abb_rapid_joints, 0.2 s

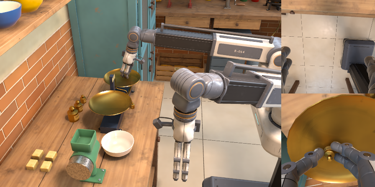R joints 1 94 250 -3 -82 -76, 772 -200 125, 22 -6 -97, 27 96 0, 14, tips 0 -16 146, 12 12 146, -12 17 147. L joints 40 112 161 0 -112 50, 462 520 284, 0 0 -100, 0 -100 0, 126, tips 0 75 145, 12 -74 147, -12 -74 147. Torso joints 664. Camera 479 1120 896, 14 -82 -55, -99 -15 -1
T_ROB_R: MoveAbsJ [1.3,94.3,250.0,-3.2,-81.6,-75.7], vmax, fine, tool0;
T_ROB_R: g_MoveTo 13.8;
T_ROB_R: Set_thumb [0.0,-15.9,145.6];
T_ROB_R: Set_index [11.5,12.5,146.2];
T_ROB_R: Set_middle [-11.5,17.5,147.1];
T_ROB_L: MoveAbsJ [40.4,111.8,161.0,0.0,-111.8,49.6], vmax, fine, tool0;
T_ROB_L: g_MoveTo 126.1;
T_ROB_L: Set_thumb [0.0,75.2,145.4];
T_ROB_L: Set_index [11.5,-74.1,146.5];
T_ROB_L: Set_middle [-11.5,-74.1,146.5];
Set_torso [663.7];

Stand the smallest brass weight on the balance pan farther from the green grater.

T_ROB_R: g_MoveTo 32.4;
T_ROB_R: Set_thumb [0.0,-26.9,145.6];
T_ROB_R: Set_index [11.5,26.5,146.2];
T_ROB_R: Set_middle [-11.5,28.5,147.1];
